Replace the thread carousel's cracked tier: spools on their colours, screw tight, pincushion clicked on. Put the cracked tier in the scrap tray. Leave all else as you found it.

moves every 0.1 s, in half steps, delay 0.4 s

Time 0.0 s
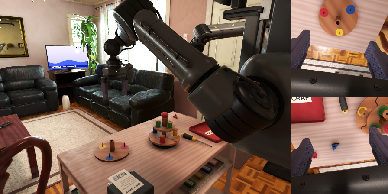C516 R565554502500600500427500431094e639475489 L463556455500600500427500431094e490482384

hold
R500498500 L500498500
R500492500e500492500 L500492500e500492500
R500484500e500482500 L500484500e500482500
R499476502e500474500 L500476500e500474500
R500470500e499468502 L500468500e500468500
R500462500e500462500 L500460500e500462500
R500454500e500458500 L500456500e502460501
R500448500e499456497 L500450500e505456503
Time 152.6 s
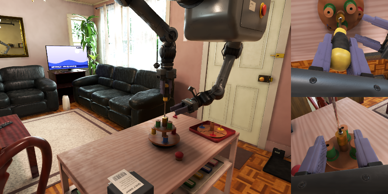C516 R537588493408526470469500595047e632504537 L525561489499600499595501530027e475444461

L499508502503614499500e498500499
L502508501502616501500e502502501
L501508503502614501500e502502501
L502508501501614498500e498506499
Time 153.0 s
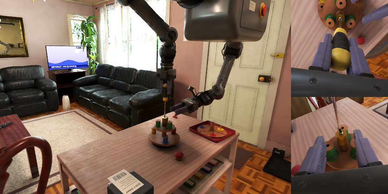C516 R537588493408526470468500595047e632503537 L524561489499600500585501447027e475444461

L502508501501614498500e502502501
L502508501503612499500e511490505
L503506499503604499500e519480507
L502506501500580500500
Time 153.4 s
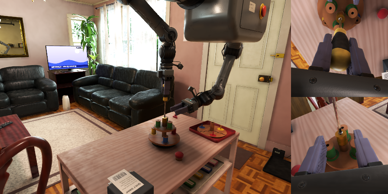C516 R537588493408526470469500595047e632504537 L525561489500600500514501401027e475443461

L502504501500554500500
L501498498502526501500
L501490498502502501500
L500490500500470500500
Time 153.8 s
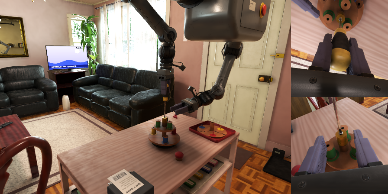C516 R537588493408526470468500595047e631503537 L525561489501600500437501423027e477440461

L497494501500440500500
L500498500500416500500
L498500499500398500500
L498500499500390500500
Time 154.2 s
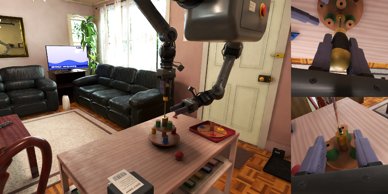C516 R537588493408526470469500595047e632504537 L525560489501600500421501439027e479438462

L498500499500386500500
L498500499500388500500e481530493
L498500499500388500500
L500500500502388501500
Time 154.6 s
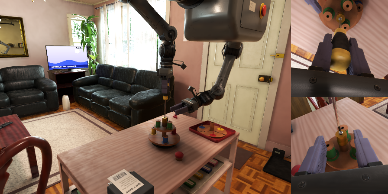C516 R537588493408526470469500595047e632503537 L525559489500600500470501405027e474443460

L501500498500388500500
Re502500501 L501500498500388500500e493526497
L501500498499386502500e498518499
L501500498500386500500
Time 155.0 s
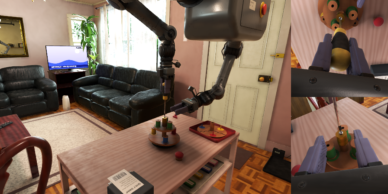C516 R537587493408526470468500595047e631503537 L524559489500600501553501415027e470450459

L501500498500388500500
L501500498500388500500e500508500
L503500499500388500500e506496505
L502498501500388500500e505500504
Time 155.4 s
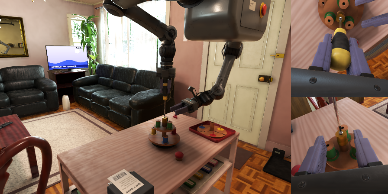C516 R537588493408526470469500595047e632504537 L524559489499600500599501485027e468456458

L503500499500386500500e500504500
L503500499500386500500e502508501
L502500501500388500500e500496500
L501500503500390500500
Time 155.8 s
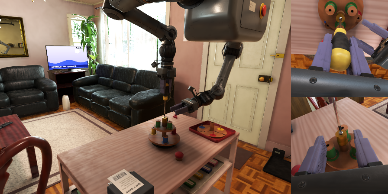C516 R537588493408526470469500595047e632504537 L525559488499600500575501566027e467459457

L501498503500394500500e500500500
L500500500498414499500e503490504
L500500500500440500500
L500498500500468500500
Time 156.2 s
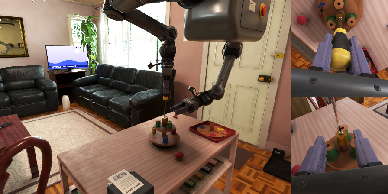C516 R537588493408526470469500595047e632504537 L525560488500600499499501600027e467460457

hold
hold
hold
L502502501
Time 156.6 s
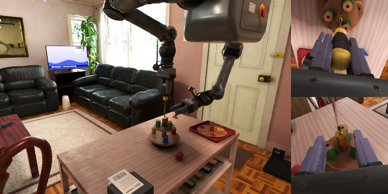C516 R537588493408526470469500595047e632504538 L525560489500600499438501579027e467460457

L502506501
L500510500500504500500
L500514500500512500500
L500510500500536500500
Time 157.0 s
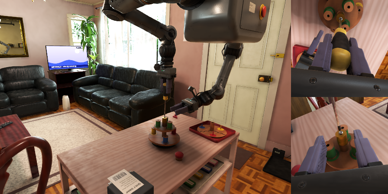C516 R537588493408526470469500595047e632504538 L525559489500600499435501576027e467461457

L500508500500564500500
Re498500499 L499508497500590500500e512476508
L499508497502606501500e513470510
L499508497502614501500e517468510
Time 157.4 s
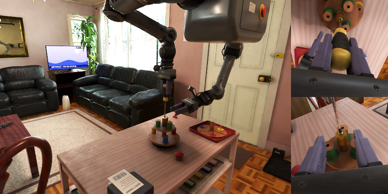C516 R537588493408526470469500595047e632504538 L525561489500600498441501581027e467461457

L498508499500614500500e515466509
L498508499500614500500e520466509
L498508499502614501500e520466509
L499508497503614499500e523466508
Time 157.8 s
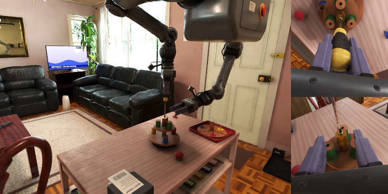C516 R537588493408526470468500595047e632504537 L525561489499600498508502600027e470456459

L498508499503614499500e514482504
L498508499502614501500e488516497
L497508501502614501500e490514498
L497508501501614498500e495508497
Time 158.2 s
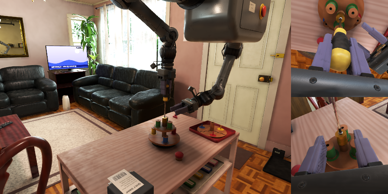C516 R537587493408526470468500595047e632504538 L525561489499600499581502559027e474448461

L499508502500614500500e496504498
L499508502502616501500e500506500
L499508502502614501500e500500500
L499508502503614499500e498502499
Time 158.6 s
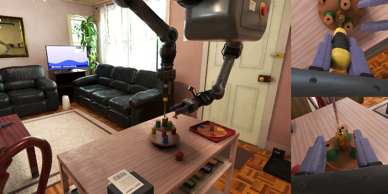C516 R537588493408526470468500595047e631503537 L524561489499600500597501477027e474446461

L501508503502614501500e507492503
L501508503502614501500e509490504
L502508501503614499500e504494502
L502508501501612498500
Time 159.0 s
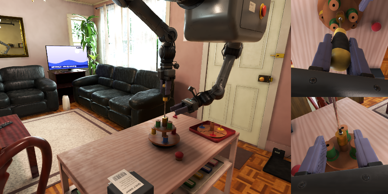C516 R537588493408526470469500595047e632504538 L524561489500600501545501411027e473446460

L502508501500606500500
L503506499502582501500
L501504498502554501500
L500498500502526501500
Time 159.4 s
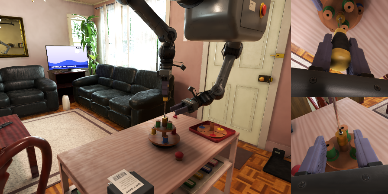C516 R537588493408526470468500595047e631503537 L525561489501600501462501408027e475444461

L500492500500500500500
L500490500500470500500
L497494501500440500500
L500498500500414500500
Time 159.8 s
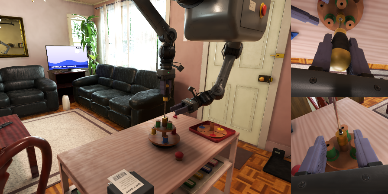C516 R537588493408526470469500595047e631503537 L525561489501600500420501440027e479439462

L498500499500398500500
L498500499502390501500
L498500499502388501500
L501500498500388500500
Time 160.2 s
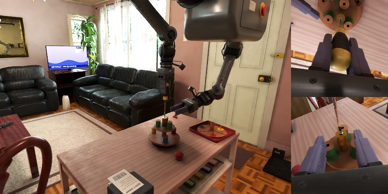C516 R537588493408526470469500595047e631503537 L525560489501600500443501418027e477439461

L501500498500388500500
L501500498500388500500
L500500500500388500500e487530494
L501500498500386500500e493522497
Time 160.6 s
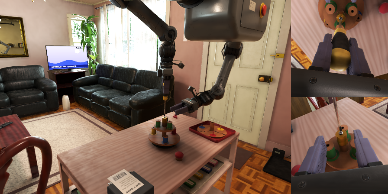C516 R537588493408526470469500595047e631503537 L524560489500600501523501403027e472447459

L501500498502386501500e496518498
L500500500502388501500
L501500498500388500500e494526495
L503500499500388500500e502506501
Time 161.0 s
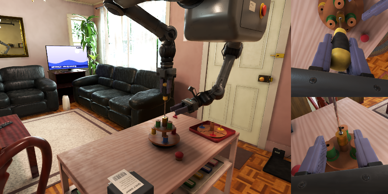C516 R537588493408526470469500595047e631504537 L524560489499600501589501455027e468455458

L502500501500388500500e502502501
L502500501500388500500e500498500
L500500500500386500500e500500500
L502498501500386500500e500496500
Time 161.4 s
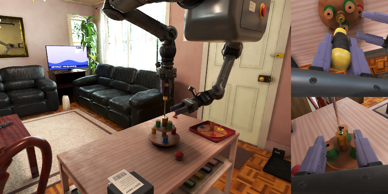C516 R537588493408526470469500595047e632504538 L525560488499600500592501538027e467460457

L502498501500388500500e500502500
L502500501500390500500e498506499
L502500501500394500500e500500500
L499498502500414500500
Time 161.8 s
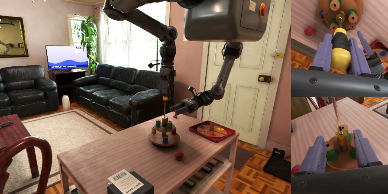C516 R537588493408526470468500595047e631503537 L525560489499600499530501595027e468460457

L499500502500440500500e494508495
L500502500500468500500
hold
hold
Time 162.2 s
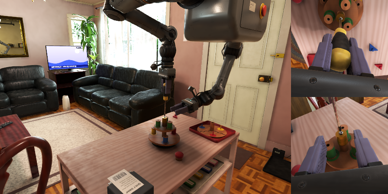C516 R537587493408526470469500595047e631504537 L525559489500600499452501588027e467460457

hold
L501502498
L501504498
L503510499500504500500
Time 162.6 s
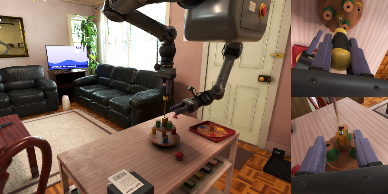C516 R537588493408526470469500595047e632504537 L525560489500600499435501576027e467462457

L500514500500512500500
L500510500500536500500
L499508497501564498500
L499508497501590498500e506474505
L499508497502608501500e514466513
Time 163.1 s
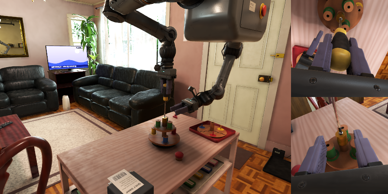C516 R537588493408526470469500595047e631504537 L525561489500600499436501577027e467462457

L499508497502612501500e519468511
L499508497502614501500e515466509
L498508499503614499500e516468508
L498508499503614499500e514468507
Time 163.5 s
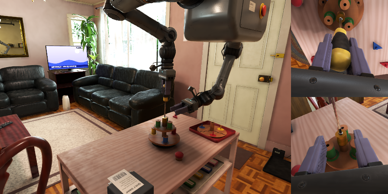C516 R537588493408526470468500595047e631504537 L525561489500600498476502597027e468459458

L498508499502614501500e520468509
L500508500502614501500e521470508
L499508502502614501500e510488502
L499508502503614499500e496502498
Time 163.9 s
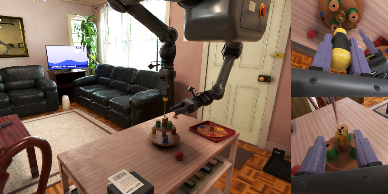C516 R537588493408526470469500595047e631504537 L525561488499600499558501582027e472450460

L499508502501616498500e483522494
L499508502501614498500e486518496
L500508500503614499500
L502508501503614499500e502496501
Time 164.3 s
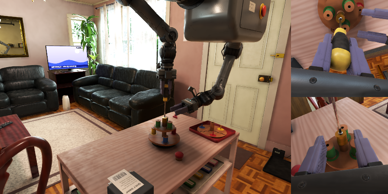C516 R537588493408526470469500595047e632504538 L525561489499600500600501509027e475444461

L502508501500614500500e504498502
L502508501501614498500e500502500
L502508501501614498500e502500501
L504506502501612498500e502504501
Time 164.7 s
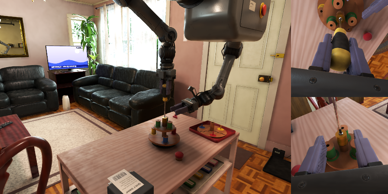C516 R537588493408526470468500595047e631503537 L524561489500600501571501430027e474444461

L503506499501598498500
L503506499503580499500
L503506499500546500500
L503506499500518500500
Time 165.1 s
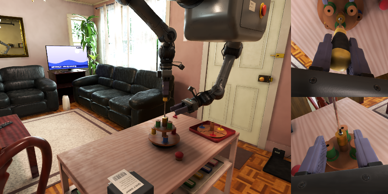C516 R537588493408526470469500595047e631503537 L524561489501600500493501400027e475443461

hold
hold
L501500498
L501496498501498498500
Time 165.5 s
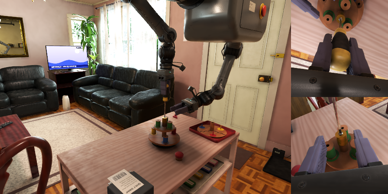C516 R537588493408526470469500595047e632504538 L525561490501600500441500419027e477441461

L500492500500484500500
L500490500500466500500
L500494500500436500500
L498498499500410500500
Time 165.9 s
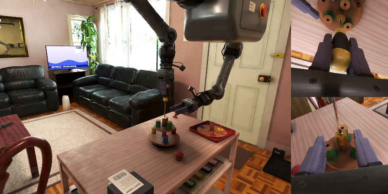C516 R537588493408526470469500595047e632504538 L525561489501600500440501420027e477441461

L498500499500396500500
L499500497500390500500
L499500497500388500500
L501500498500390500500
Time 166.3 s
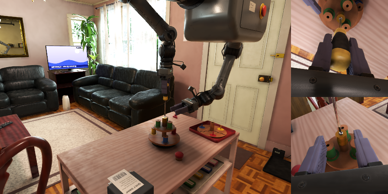C516 R537588493408526470469500595047e632504538 L525560489501600501464501407027e475442460

L501500498500408500500
L498500499500430500500
L500500500500460500500
hold
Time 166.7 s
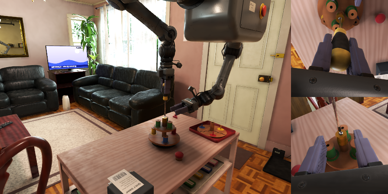C516 R537588493408526470469500595047e632504538 L524560489500600501545501410027e470450459

hold
L500500500500500500500
hold
L498500499
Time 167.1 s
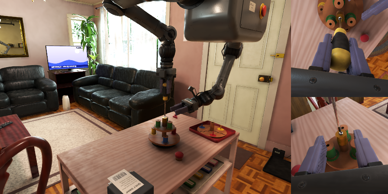C516 R537588493408526470469500595047e632504538 L524560489500600501584501446027e468455457

L497502501
L497510501500504500500
L500514500500512500500
L502510501500538500500
L500506500500566500500
L500506500500590500500
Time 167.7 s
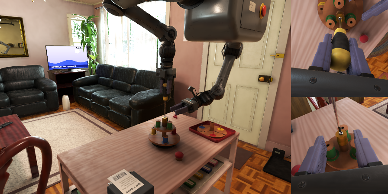C516 R537588493408526470469500595047e632504538 L524560489500600501585501447027e468456457

L502506501500606500500
L502506501500602500500e522468510
L502506501502588501500
L501506498502560501500
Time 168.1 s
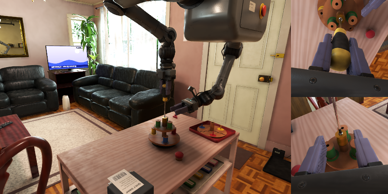C516 R537588493408526470469500595047e631504537 L524561489500600501567501426027e469454458

L501506498502530501500
L500506500500514500500
hold
hold
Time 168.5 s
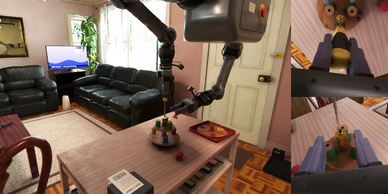C516 R537588493408526470469500595047e632504538 L524561489501600500501500400027e472447460

hold
L501506498502520501500
L501506498502540501500
L501506498502568501500
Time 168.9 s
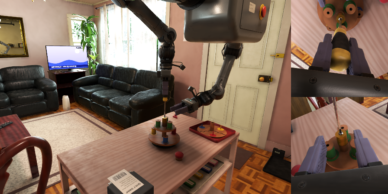C516 R537588493408526470469500595047e632504538 L524561490501600500489500401027e473446460

L502506501500592500500
L502506501500592500500
L503506499502580501500
L501506498502554501500
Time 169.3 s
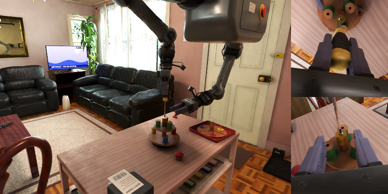C516 R537588493408526470469500595047e632504538 L524561489501600500476501403027e474445460

L501506498502528501500
hold
hold
hold
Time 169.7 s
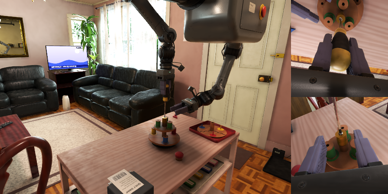C516 R537588493408526470469500595047e632504538 L525561490501600499424501435027e478440461

R500486500498500504500 L500504500500502500500
R500468500498500508500 L500500500500500500500
R500444500497500512500 L501488498502500501500
R498424499495500515500 L501472498
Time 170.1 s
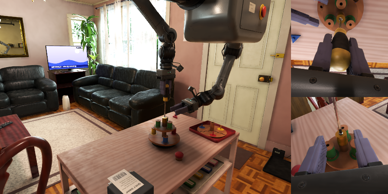C516 R537588493408526470469500595047e632504538 L525561489501600500418501443027e479439462

R497412501494500517500 L500464500500496500500
R496412500494500517500 L500468500500492500500
R489428495495500515500 L500480500500492500500
R477448492497500512500e493492506
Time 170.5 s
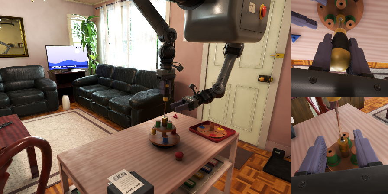C516 R537581493407521469469500595047e634501538 L525560489501600500418501443027e479438461

R464474487 L498498499500498500500
R454494485499500502500
R455502483
R464502487
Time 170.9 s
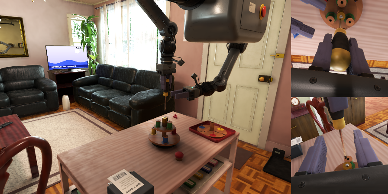C516 R535562492405508469469500595047e639495540 L525554489501600501421501439027e477434460

R478502494
R490502498500500500470
hold
hold
